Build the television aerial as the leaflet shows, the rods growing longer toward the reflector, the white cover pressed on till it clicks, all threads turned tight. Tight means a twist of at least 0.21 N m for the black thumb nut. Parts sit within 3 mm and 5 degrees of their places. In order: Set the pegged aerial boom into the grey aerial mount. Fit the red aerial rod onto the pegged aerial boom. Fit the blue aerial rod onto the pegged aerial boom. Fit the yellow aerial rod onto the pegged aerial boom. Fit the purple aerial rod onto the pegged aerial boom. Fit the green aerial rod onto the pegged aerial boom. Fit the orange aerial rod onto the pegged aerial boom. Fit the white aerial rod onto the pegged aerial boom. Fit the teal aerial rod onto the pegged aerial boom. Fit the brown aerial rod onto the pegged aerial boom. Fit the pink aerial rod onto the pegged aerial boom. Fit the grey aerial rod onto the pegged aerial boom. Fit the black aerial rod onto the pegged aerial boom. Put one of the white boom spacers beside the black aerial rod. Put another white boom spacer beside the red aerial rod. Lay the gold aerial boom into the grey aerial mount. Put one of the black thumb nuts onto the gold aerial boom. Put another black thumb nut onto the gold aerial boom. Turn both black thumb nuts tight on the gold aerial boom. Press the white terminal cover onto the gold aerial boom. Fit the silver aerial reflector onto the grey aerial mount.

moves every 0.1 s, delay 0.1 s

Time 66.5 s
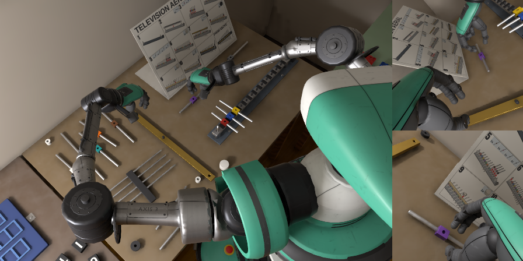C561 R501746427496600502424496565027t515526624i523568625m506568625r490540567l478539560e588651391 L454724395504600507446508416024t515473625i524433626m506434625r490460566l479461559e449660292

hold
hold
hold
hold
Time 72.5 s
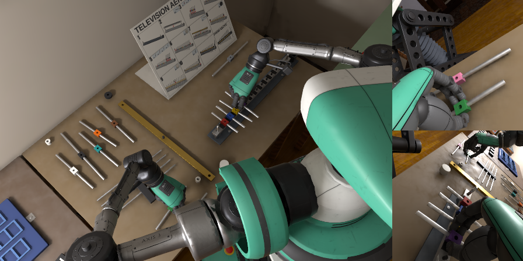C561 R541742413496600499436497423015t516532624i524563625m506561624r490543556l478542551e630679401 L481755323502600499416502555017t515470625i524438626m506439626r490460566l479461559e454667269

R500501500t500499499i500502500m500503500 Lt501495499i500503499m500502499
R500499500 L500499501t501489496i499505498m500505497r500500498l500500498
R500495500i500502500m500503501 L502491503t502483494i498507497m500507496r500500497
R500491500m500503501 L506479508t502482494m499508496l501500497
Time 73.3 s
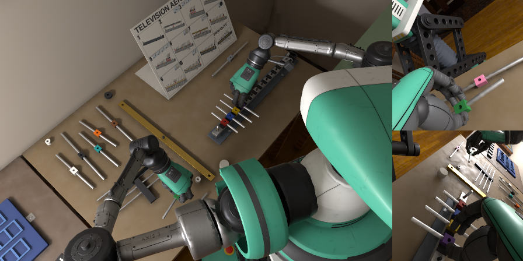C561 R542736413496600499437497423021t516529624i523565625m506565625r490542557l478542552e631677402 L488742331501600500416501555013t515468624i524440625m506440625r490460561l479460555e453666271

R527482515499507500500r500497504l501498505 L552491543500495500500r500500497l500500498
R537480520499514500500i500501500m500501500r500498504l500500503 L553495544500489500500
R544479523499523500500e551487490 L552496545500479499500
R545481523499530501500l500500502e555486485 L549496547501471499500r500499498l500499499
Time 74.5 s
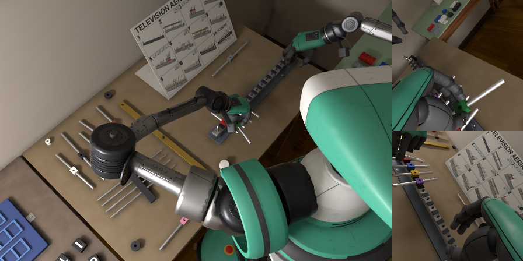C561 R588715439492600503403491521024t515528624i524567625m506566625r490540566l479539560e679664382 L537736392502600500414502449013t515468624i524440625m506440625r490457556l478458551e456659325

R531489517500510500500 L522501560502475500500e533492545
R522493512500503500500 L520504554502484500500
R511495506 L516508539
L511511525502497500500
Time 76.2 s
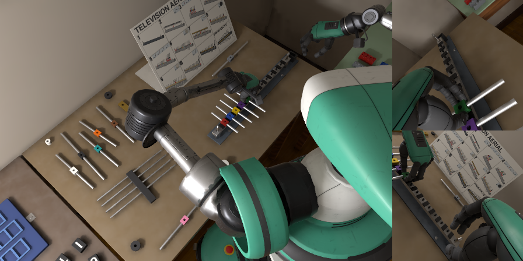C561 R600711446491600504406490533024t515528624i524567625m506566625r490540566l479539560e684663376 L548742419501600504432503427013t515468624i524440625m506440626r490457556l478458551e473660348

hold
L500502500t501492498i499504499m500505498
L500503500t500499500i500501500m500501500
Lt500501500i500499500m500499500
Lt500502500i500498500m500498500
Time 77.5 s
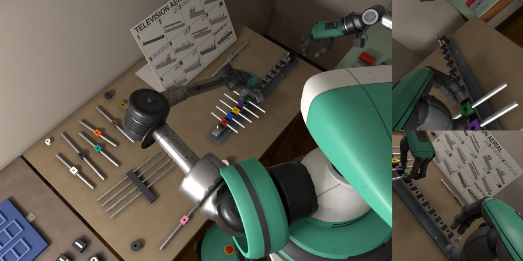C561 R600711446491600504406490533024t515528624i524567625m506566625r490540566l479539560e684663376 L547737418501600504432503427026t514475624i524435626m506434625r490457556l478458551e472658347

L466487493m500499500r500502504l500501504
L452492490499497500500r500503504l500501503
L443498488499485499500r500502504l500500502
L442504488499473499500
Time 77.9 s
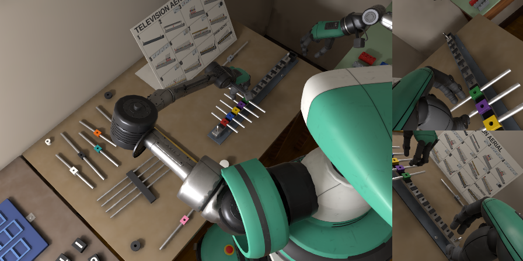C561 R601711446491600504406490533024t515528624i524567625m506566625r490540566l479539560e684663376 L535732416501600504433504426025t515473625i524434626m506433625r490459561l478460555e465655339

L446506489499465499500l501500502
L451505490499463499500r500499502e484505470
L455505491499462499500l500500502e488507475
L458505491500462499500l500500502
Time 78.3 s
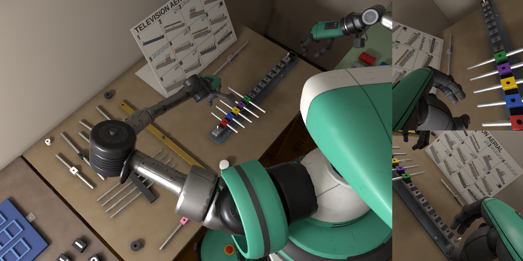C561 R600711446491600504406490533024t515528624i524567625m506566625r490540566l479539560e684663376 L515734412502600503464504407025t515473625i524434626m506433625r490461564l479461558e456656324

L459505492500462499500
L461505492500463499500
L462504493500463499500
L463504492501462499500e499504497
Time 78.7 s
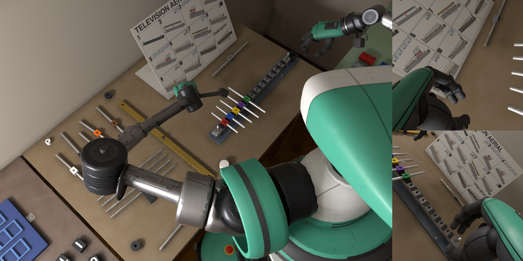C561 R600711446491600504406490533024t515528624i524567625m506566625r490540566l479539560e684663376 L496736408503600504522503403025t515473625i524434626m506433625r490460566l479461560e453660316

L463504493501462499500e500502501
L464504492501462499500e501501504
L464504493501463500500
L464504493501463500500
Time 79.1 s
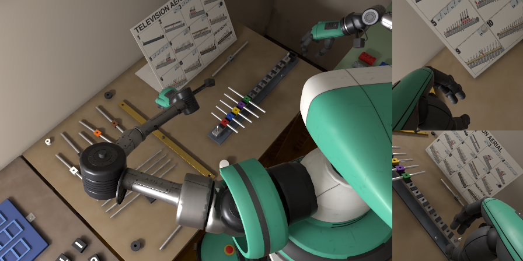C561 R600711446491600504406490533024t515528624i524567625m506566625r490540566l479539560e684663376 L481738405503600507568503427025t515473625i524434626m506433625r490460566l479461560e452662315

L465505493501462500500
L464504492501462500500
L464504492502462500500e505503513
L463504493502463501500
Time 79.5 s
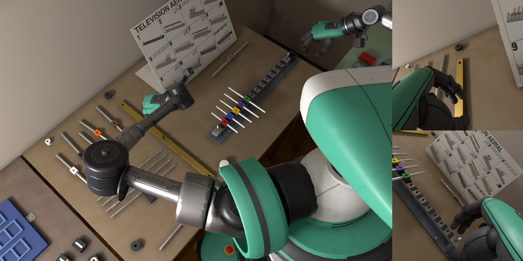C561 R600711446491600504406490533024t515528624i524567625m506566625r490540566l479539560e684663376 L466739402500600510596503471025t515473625i524434626m506433625r490460566l479461560e453664318

L461504493502463501500
L460505492501463501500
L458505491501463501500
L455504491502463501500e506505513
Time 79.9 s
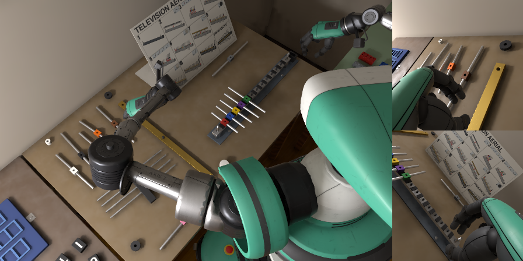C561 R601711446491600504406490533024t515528624i524567625m506566625r490540566l479539560e684663376 L452741399495599511599503516025t515473625i524434626m506433625r490460566l479461560e455666322

L450505490502463502500e508505516
L446506489501465502500
L447509489501477501500
L451512490501489501500
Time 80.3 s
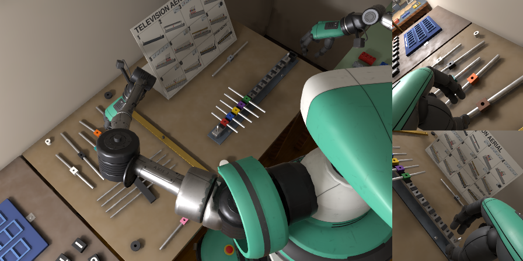C561 R600711446491600504406490533024t515528624i524567625m506566625r490540566l479539560e684663376 L430744394488599508573503568025t515473625i524434626m506433625r490460566l479461560e458669328

L462512492
L475511494
L488506498
hold
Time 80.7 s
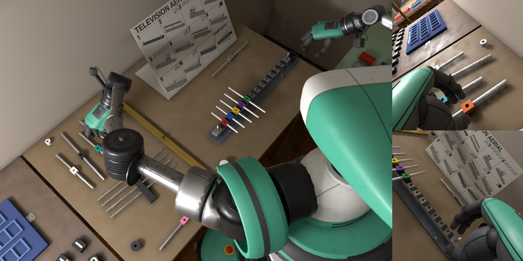C561 R600711446491600504406490533024t515528624i524567625m506566625r490540566l479539560e684663376 L415748391487599508566503575025t515473625i524434626m506433625r490460566l479461560e459673330

hold
hold
hold
L499506499500498500500t500501500i500498500m500499500
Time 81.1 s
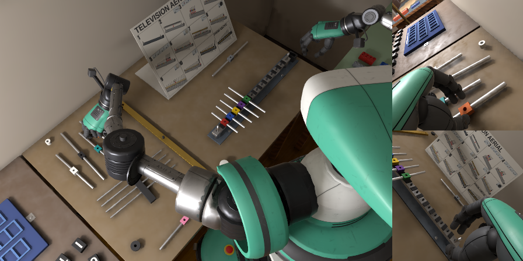C561 R600711446491600504406490533024t515528624i524567625m506566625r490540566l479539560e684663376 L413749391486599508566503575025t515473625i524434626m506433625r490460566l479461560e459673330

L498511498500496500500
L498514499500496500500
L499512500
L500507500
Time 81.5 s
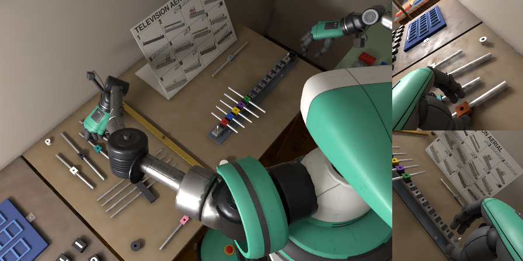C561 R600711446491600504406490533024t515528624i524567625m506566625r490540566l479539560e684663376 L412754390486599507563503578027t515474625i524432626m506432625r490460566l479461560e461675332

hold
hold
Lt500496500i500504500m500503500
L500500500t500494500i500506500m500509500
Lt500494500i500506500m500505500
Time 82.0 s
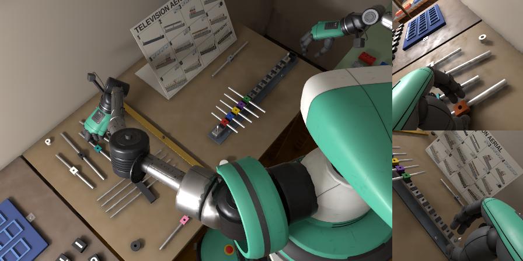C561 R600711446491600504406490533024t515528624i524567625m506566625r490540566l479539560e684663376 L412755390486599507563503578026t515473625i524433626m506433625r490460566l479461560e462676332

Lt500494500i500507500m500505500
Lt500499499i499502499m500501499
Lt501493497i499504498m500504498r500500499l500500499
Lt501486495i498506497m500507497r500500497l501500497
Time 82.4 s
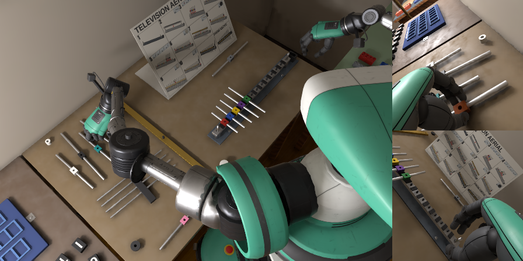C561 R600711446491600504406490533024t515528624i524567625m506566625r490540566l479539560e684663376 L412755390486599507563503578016t515469625i524439626m506439626r490460566l479461560e462676332

Lt502482494i499508497m500508497
L501498500r500500497
L505490501i499508498r500500497l501500498
L510479502l500500498
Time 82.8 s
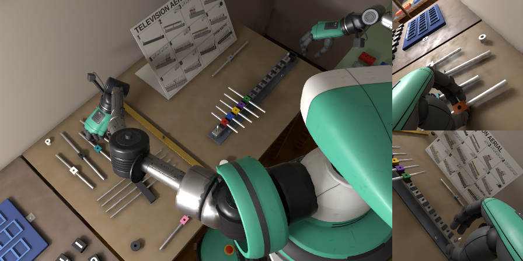C561 R600711446491600504406490533024t515528624i524567625m506566625r490540566l479539560e684663376 L413755390486599507563503578013t515468624i524439625m507440625r490460563l479461557e462676332

L521468505r500500497l500500498e492481494
L533464508500502500500r500500497l500500498e493478494
L547471511499513500500
L556481513499526500500r500499498l500499498
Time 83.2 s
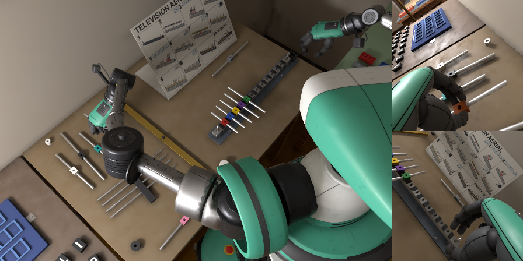C561 R600711446491600504406490533024t515528624i524567625m506566625r490540566l479539560e684663376 L420744392486599508564503577013t515468624i524439625m507440625r490460559l479461554e459670330

L558491512499535499500
L554496512499537499500
L550498511499538499500r499499499l500499499e495492490
L547499511500538499500e495491490
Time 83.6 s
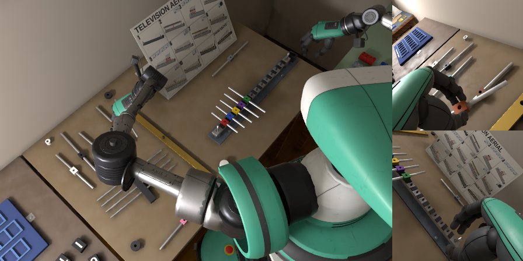C561 R601711446491600504406490533024t515528624i524567625m506566625r490540566l479539560e684663376 L443738398490599512590504544013t515468624i524439625m507440625r491459558l479460552e456666324

L544498510500538499500
L543498510500538499500t502484495r500499499l500499499
L541498509500538499500
L540499509500538499500
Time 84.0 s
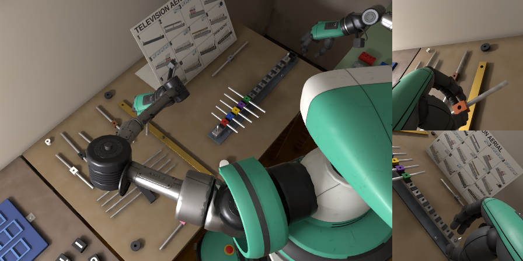C561 R600711446491600504406490533024t515528624i524567625m506566625r490540566l479539560e684663376 L462738402497599515600504491013t515468624i524439625m507440625r490458557l478459552e454663320

L540499510500538500500e497496492
L540498510500538500500e498495494
L539498510500538499500e498495494
L538498510500537499500
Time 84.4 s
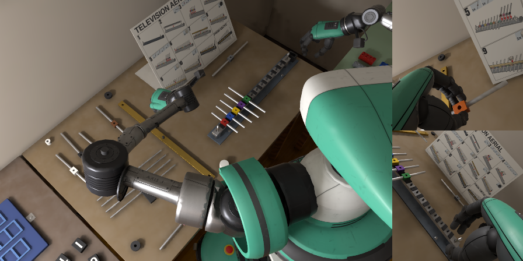C561 R600711446491600504406490533024t515528624i524567625m506566625r490540566l479539560e684663376 L478737406505599514581504442013t515467624i524439625m507440625r490458556l478458551e453662317

L539498510500537499500
L540498511500538499500
L540498512501538499500e504494510
L541498512501538499500
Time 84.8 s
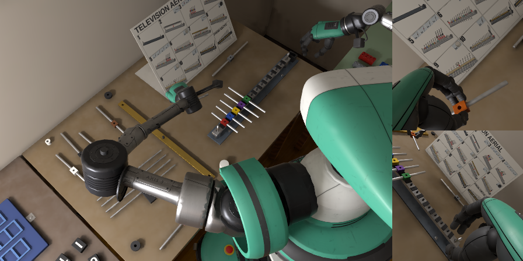C561 R600711446491600504406490533024t515528624i524567625m506566625r490540566l479539560e684663376 L493737410510599510547504412013t515467624i524439625m507440625r490458556l478458551e453662317

L543498512500538499500
L545498512500538499500
L547497513500538499500
L550497515500538499500
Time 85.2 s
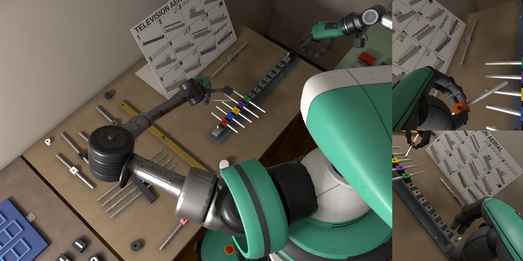C561 R600711446491600504406490533024t515528624i524567625m506566625r490540566l479539560e684663376 L510736414514599503495504400013t515467624i524439625m507440625r490458556l478458551e456658325

L556497517500537499500
L561497517501534499500e528516539
L560501515501523498500e530514536
L554505513
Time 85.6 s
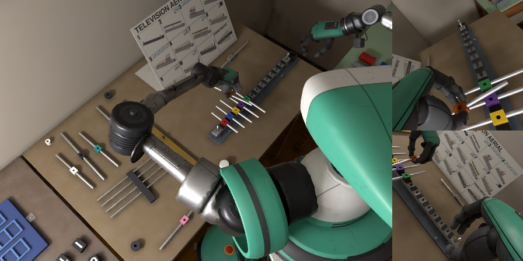C561 R600711446491600504406490533024t515528624i524567625m506566625r490540566l479539560e684663376 L531735419513599495445503416013t515467624i524439625m507440625r490458556l478458551e466659341

L540508510
L526510506500500500500
L511507503
hold
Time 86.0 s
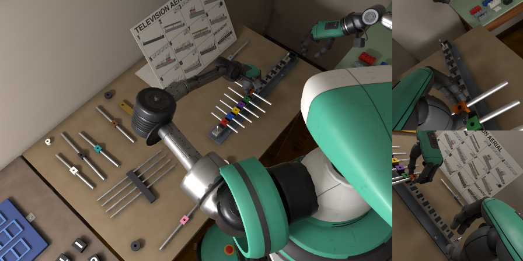C561 R601711446491600504406490533024t515528624i524567625m506566625r490540566l479539560e684663376 L551738424513599494434504425013t515467624i524439625m507440625r490458556l478458551e476662351

hold
hold
hold
L501503500500501500500
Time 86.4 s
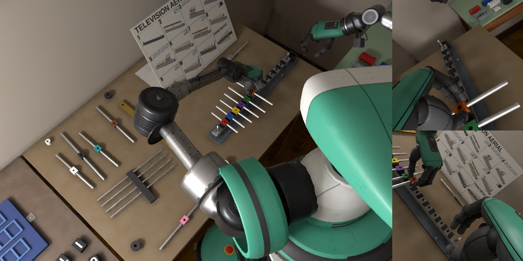C561 R600711446491600504406490533024t515528624i524567625m506566625r490540566l479539560e684663376 L553739425514599494434505425013t515467624i524439625m507440625r490458556l478458551e477662352

L501507500501502500500
L501509499
L500508499
hold
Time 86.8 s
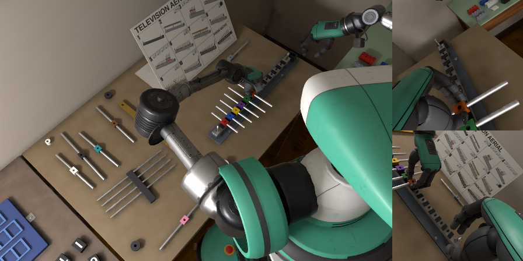C561 R600711446491600504406490533024t515528624i524567625m506566625r490540566l479539560e684663376 L553741425513599495432505427013t515467624i524439625m507440625r490458556l478458551e477664352

hold
hold
L500502500t501492498i499504499m499504498
Lt500499500i500501500m500501500
